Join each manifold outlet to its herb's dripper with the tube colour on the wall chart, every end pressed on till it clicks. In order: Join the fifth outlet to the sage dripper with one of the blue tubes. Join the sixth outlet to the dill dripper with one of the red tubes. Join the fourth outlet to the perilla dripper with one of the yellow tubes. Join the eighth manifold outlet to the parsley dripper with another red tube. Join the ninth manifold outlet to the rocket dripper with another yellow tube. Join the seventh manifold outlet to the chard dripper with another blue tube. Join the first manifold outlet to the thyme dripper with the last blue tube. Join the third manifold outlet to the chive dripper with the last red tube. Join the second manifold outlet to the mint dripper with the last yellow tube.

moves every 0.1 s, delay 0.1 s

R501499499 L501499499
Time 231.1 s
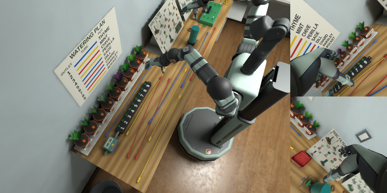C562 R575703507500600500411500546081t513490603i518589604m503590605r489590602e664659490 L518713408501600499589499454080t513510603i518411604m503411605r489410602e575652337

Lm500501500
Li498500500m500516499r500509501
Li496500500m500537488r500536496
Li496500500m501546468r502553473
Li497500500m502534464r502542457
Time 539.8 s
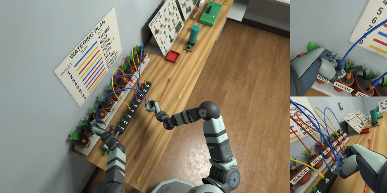C562 R502761374408529526527500596002t515528590i515547592m505538553r491537547e574688330 L435749344490531594599501510002t514472591i515454592m506462553r491464547e474695246

L499499498
hold
hold
L500499498
hold
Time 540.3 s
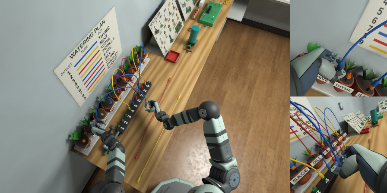C562 R502761374408529526527500596002t515528590i515547592m505538553r491537547e574688330 L435749344490531594599501510002t514472591i515454592m506462553r491464547e474695246

hold
hold
L500499502
L501500508
L502502514501500500500
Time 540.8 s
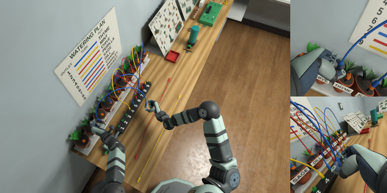C562 R502761374408529526527500596002t515528590i515547592m505538553r491537547e574687330 L435749345490531594599501510002t514472591i515454592m506462553r491464547e474696246

L502502519
L502502521
L503502520
L502501516501500500500
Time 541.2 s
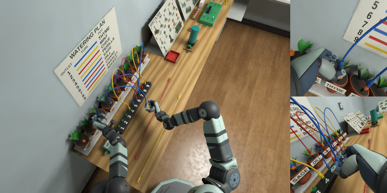C562 R502761374408529526527500596002t515528590i515547592m505538553r491537547e574688330 L436750353490531595599501510002t514472591i515454592m506462553r491464547e477702251

L501500510
L500500504
hold
hold
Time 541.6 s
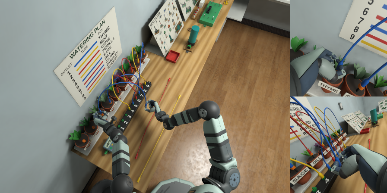C562 R502761374408529526527500596002t515528590i515547592m505538553r491537547e574687330 L436751358490530595599501510002t514472591i515454592m506462553r491464547e480707254

hold
Rt500507498i501492496
hold
hold
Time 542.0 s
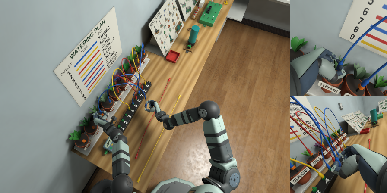C562 R502761374408529526527500596002t515528590i515547592m505538553r491537547e574687330 L436751358490530595599501510002t514472591i515454592m506462553r491464547e480707254

hold
hold
L500501498
L500504498
L501506498
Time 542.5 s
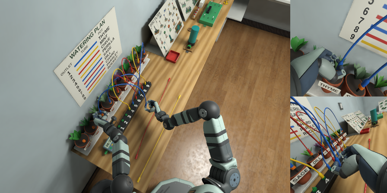C562 R502761374408529526527500596002t515528591i515547592m505538553r491537547e574687330 L436751358490530595599501510002t514472591i515454592m506462553r491464547e480707254

L501505498
L500504498
L500503498501500501500
L501504498501500502500
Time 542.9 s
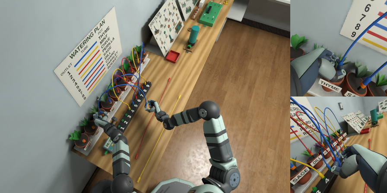C562 R502761374408529526527500596002t515528591i515547592m505538553r491537547e574687330 L436753358490530595599501510001t515472591i515454592m506462553r491464547e480709255

L501504498501500502500
hold
hold
hold
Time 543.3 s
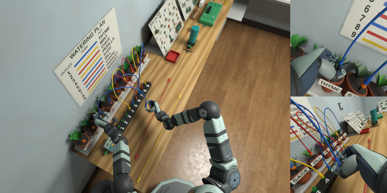C562 R502761374408529526527500596002t515528591i515547592m505538553r491537547e574688330 L436754358489528595599503511001t515472591i515454592m506462553r491464547e481710255

hold
L501504498498500503500t502479487i505520483
L502506498496500506500t502478486i505521482
L502508499495500506500t502477486
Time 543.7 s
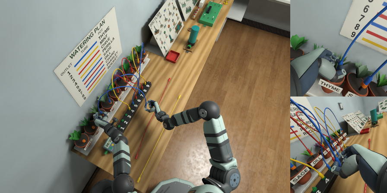C562 R502761374408529526527500596002t515528591i515547592m505538553r491537547e574688330 L436754358488529595599507511001t515472591i516454592m506462553r491464547e481711255

L501510499496500504500
L501512498497500502500
L501514498
L501516498
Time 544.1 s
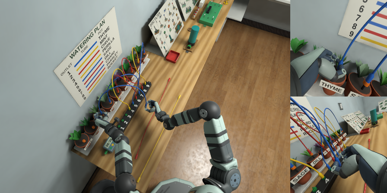C562 R503761373408529526527499596002t515528591i515547592m505538553r491537547e574688330 L436755358486531594599513511001t516472591i516454592m506462553r491464547e482712257

L501516498
hold
Lt502477485i505521483
hold
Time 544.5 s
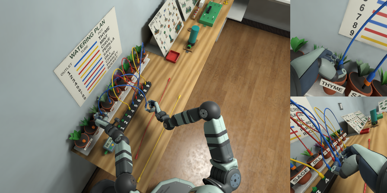C562 R503761373408529526527499596002t515528591i515547592m505538553r491537547e574688330 L436756358486531594599513511001t516472591i516454592m506462553r491464547e483714257

hold
L502509498
L501506498
L501503498
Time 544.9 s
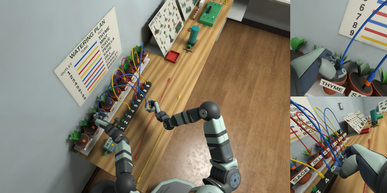C562 R502761374408529526527500596002t515528591i515547592m505538553r491537547e574688330 L436756358486531594599513511001t517472591i516454592m506462553r491464547e483714257

L501499498
L500497498
L500496498
hold
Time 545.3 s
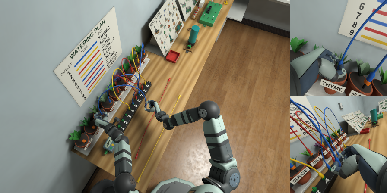C562 R502762374408529526527500596002t515528591i515547592m505538553r491537547e574688330 L436756358486533593599512510001t516472591i516454592m506462553r491464547e482712256

hold
L500497498t501487493i503512492
L500499498t501500500i500501500
L500499498500500500500t500501500i500499500
L500499497
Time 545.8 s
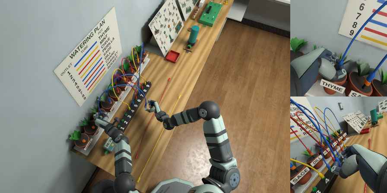C562 R502761374408529526527500596002t515528591i515547592m505538553r491537547e574687329 L436756358486533594599513510003t516473591i515453593m506462553r491464547e482712256

L501499493t500500499i500499499
R499500498 L501498488t500501499
R497500493 L502497481t500504499i499495499
R493500488 L503495476t499506501i499492500m500501504r500501504
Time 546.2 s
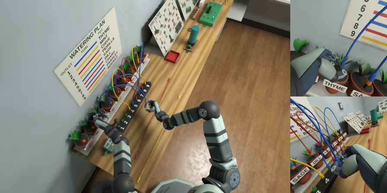C562 R502762373408529526527500596002t515528591i515547592m505538553r491537547e574688330 L436755355486533593599512510005t516474590i515452592m506462553r491464547e481709255

R488502482 L503493473t499503500i499493500m500500505
R483504476i502492495 L504490471t499500500m500500505r501501504
R478506470 L504487467m499500505r501501504
R475506465500500499500 L504484464m499501504r500501504e493471480
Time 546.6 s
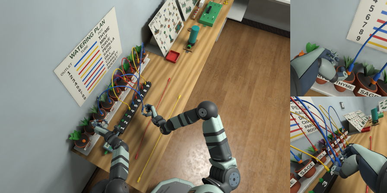C562 R496763366408529526527499596002t515528591i516547592m505538553r491537547e574691331 L438752344486533593599512510012t515478591i514444592m506463558r491465551e477699250

R473506462 L504483462r500501504
R473505461 L505482461m500500502
R473504462501499500500 L505483463
R474505466 L504484466
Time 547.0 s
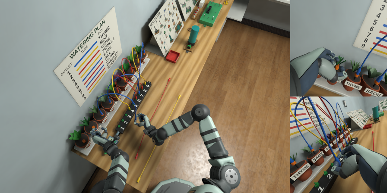C562 R485766351408530526527499596002t514528591i517547592m505538553r491537547e572710337 L439745328486533593599512510011t515478591i514444592m505464562r492466555e474687240

R475507477 L504486470
R478508490500500500500 L503489475
R482508498 L503491481
R488507502 L502494486
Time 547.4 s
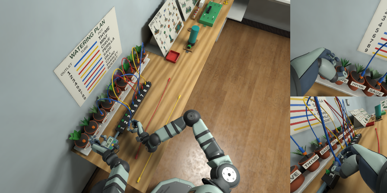C562 R476770343408530526527499596002t514528591i517547592m505538553r491537547e564723335 L441740317486533593599512510011t515478591i514444592m505464562r492466556e472679231

R494503502 L502496493
L501498497
hold
hold
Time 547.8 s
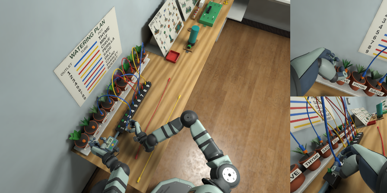C562 R473771344408530526527499596002t514528591i517547592m505538553r491537547e560722334 L441738314486533593599512510011t515478591i514444592m505464562r492466556e472677228

R501499499
hold
L501500500
Rt502507497
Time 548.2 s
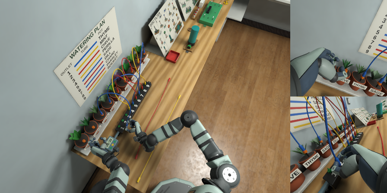C562 R473771344408530526527499596002t514528591i517547592m505538553r491537547e560721334 L441739314486533593599512510011t515478591i514444592m505464562r492466556e472677228

hold
hold
hold
hold
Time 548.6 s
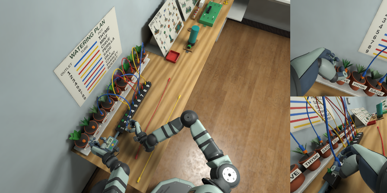C562 R473771344408530526527499596002t516528591i517547592m505538553r491537547e560721334 L441739315486533593599512510011t515478591i514444592m505464562r492466556e472677228

hold
hold
hold
hold
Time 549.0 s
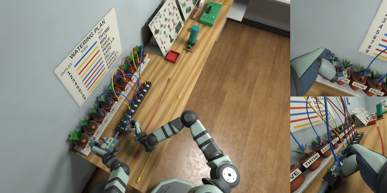C562 R473771344408530526527499596002t516528591i517547591m505538553r491537547e560721334 L441739315486533593599512510011t515478591i514444592m505464562r492466556e472677228

R496500500
R491500500500500499500
R485500501499500498500 L501499499
R482502502499500497500
R480502502
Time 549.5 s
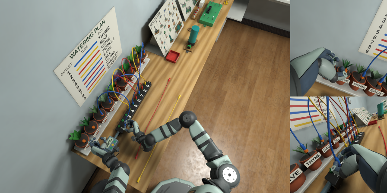C562 R470772345409532526527499596002t516528591i517547591m505538553r491537547e557721332 L441739315486533593599512510011t515478591i514444592m505464562r492466556e472677228

R480502502500500498500
R484501502500500498500
R489500501499500498500
R495500500
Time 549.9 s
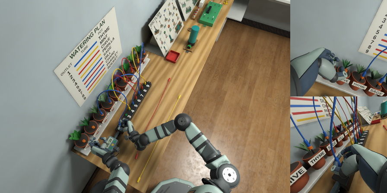C562 R461773346410535526527499596002t516528591i517547591m505538553r491537547e551721329 L441739315486533593599512510011t515478591i514444592m505464562r492466556e472677228

hold
hold
hold
hold
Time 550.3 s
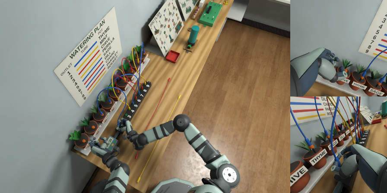C562 R460773346410536525527499596002t516528591i517547591m505538553r491537547e550721328 L441739315486533593599512510011t515478591i514444592m505464562r492466556e472677228

R501502499
R501504499
R501505499
R501505500
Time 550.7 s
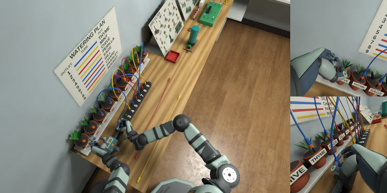C562 R460774346410536525527499596002t516528591i517547591m505538553r491537547e550722328 L441739315486533593599512510011t515478591i514444592m505464562r492466556e472677228

R501504500501500501500
R501504499
R501504498t501508496
R501505498501500500500t501510495i501490494
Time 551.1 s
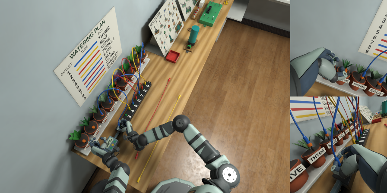C562 R460776347410535526527499596002t516528591i517547591m505538553r491537547e549722327 L441739315486533593599512510011t515478591i514444592m505464562r492466556e472677228

Rt501512495i501489493
Rt501513494i502488492
Rt500514493i503487491
Rt500515492i503485490
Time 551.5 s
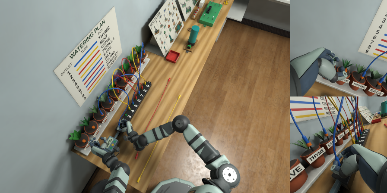C562 R460777347410534526527498596001t517529590i516547591m505538553r491537547e549722327 L441739315486533593599512510011t515478591i514444592m505464562r492466556e472677228

hold
hold
hold
hold
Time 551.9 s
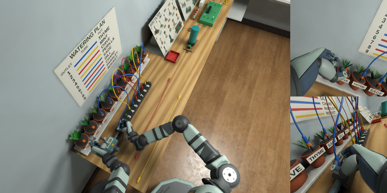C562 R460777347410534526527498596001t517529590i516547591m505538553r491537547e549722327 L441739315486533593599512510011t515478591i514444592m505464562r492466556e472677228

R500504497505499496500t500518490i504483487
R499506496509500493500t501521488i505481485
R499508496510500492500t501521487i505480484
R499511496508500493500
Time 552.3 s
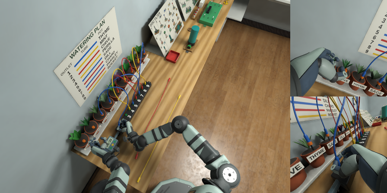C562 R460777347411536529527490596001t517529590i515547591m505538553r491537547e547723326 L441738315486533593599512510011t515478591i514444592m505464562r492466556e472677228

R500513497505499496500
R501515497
R501513497
R501514497499500498500t500520486i505480485
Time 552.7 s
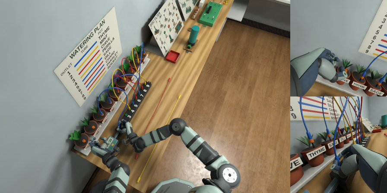C562 R460779347413537532526480595000t519530590i516547591m505538553r491537547e545724324 L441738314486533593599512510011t515478591i514444592m505464562r492466556e472677228

R500514497
hold
hold
hold
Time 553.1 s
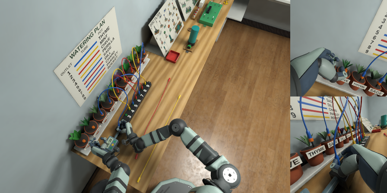C562 R460779347413537532527480594000t521531589i515548591m505538553r491537547e545725324 L441738314486533593599513510011t515478591i514444592m505464562r492466556e472677228

R501508498
R501505498
R501502499
R501499499
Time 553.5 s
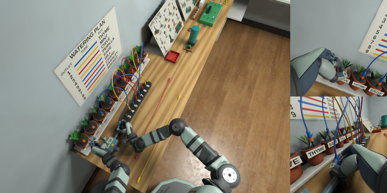C562 R460779347413538532526480595000t521531589i515548591m505538553r491537547e545724324 L441739315486533593599512510011t515478591i514444592m505464562r492466556e472677228

R501498499
R500497500
R500497500
hold
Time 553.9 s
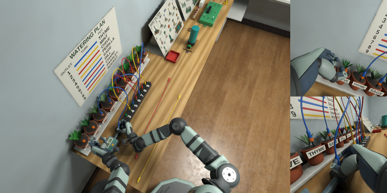C562 R460779347414539531526481595000t520531589i515548591m505538553r491537547e545724325 L441739315486533593599512510011t515478591i514444592m505464562r492466556e472677228

hold
Rt499511494i503489493 L501500498499501500500
R501499499t501500500i500499500 L501501496497501500500
R501500499t500499500i500501500 L501502494495501501500
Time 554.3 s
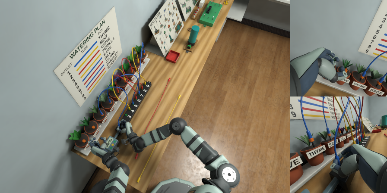C562 R460779347413539531526481595000t520530589i515548592m505538553r491537547e546724325 L441739314487534593599512509011t515478591i514444592m505464562r492466556e472677228

R502500499 L501503493493502501500
R507499497t500500499 L501503491491502501500
R514497496t500499500i500501500 L501504489490502502500
R522496495500499499500t500495500i500505500 L502504488488503502500
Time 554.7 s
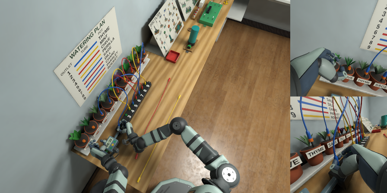C562 R461779346414539531526481595003t520529589i515549592m505538553r491537547e546724325 L441741311488544589599515506011t515478591i514444592m505464562r492466556e472674225

R526495495501499498500t497494501i499507500m500499504r500499504 L502504488487503502500
R524494498502497494500t496496501m500500505 L501505487487503502500
R519494503502495489500t496498501m500500505r500499504e512480507 L501505487487503502500
R517493508502494486500t497500500m500500505r500499504e510469503 L501505487487503502500
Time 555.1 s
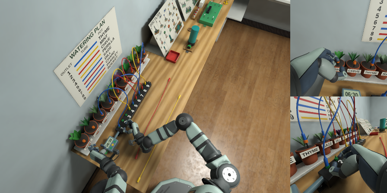C562 R471777345415544529521478595011t517523590i514556592m505538557r491536551e554723330 L441743306491559580598518498011t515478591i514444592m505464562r492466556e474671221

R517493509502493484500t498500500m500499504r500499504 L501505487486503502500
R518493510503493483500m500499503r500499503 L501505488486504502500
R518493510503493483500 L501505488487504502500
R517494509503492484500 L501505487487503502500
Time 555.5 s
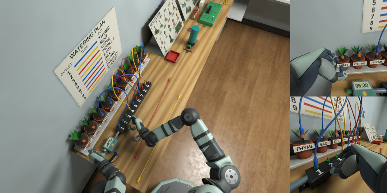C562 R478775349425561523506471596011t515523590i514556592m505537562r491534555e558710332 L442746301493573567598519490011t515478591i514444592m505464562r492466556e475668218

R517493509502492484500 L501506487487503502500
R517493510502493483500 L501505488487503502500
R517493510503493483500 L501505488487503502500
R516494509503492484500 L501505488486503502500
